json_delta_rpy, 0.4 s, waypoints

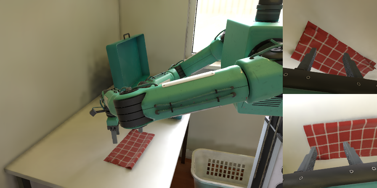R 491 -126 848, 6 -1 -100, 18 98 0, 62. L 605 -19 845, -6 0 -100, 12 -99 0, 63. Base. Camera 356 821 1443, 14 -91 -40, -99 -15 1

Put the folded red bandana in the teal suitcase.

{"right": {"position": {"x": -9.8, "y": 46.9, "z": -25.4}, "rotation": {"roll": -0.7, "pitch": -2.4, "yaw": -1.4}, "grip": 0.62}, "left": {"position": {"x": -9.1, "y": -35.3, "z": -24.6}, "rotation": {"roll": -0.3, "pitch": 1.7, "yaw": -12.5}, "grip": 0.63}}
